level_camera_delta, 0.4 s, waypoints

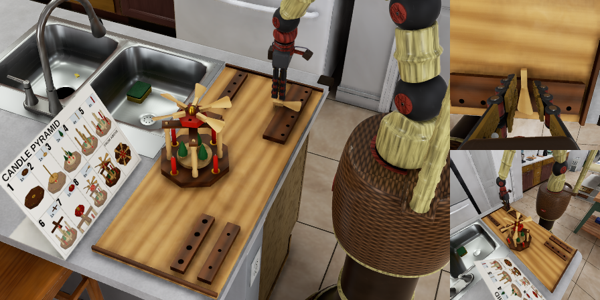R 183 1295 1593, -1 100 -1, 30 1 95, 26. Base. Camera 1385, 0 70 71, 100 0 0

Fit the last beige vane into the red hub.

R499540498500502500499 B500500500
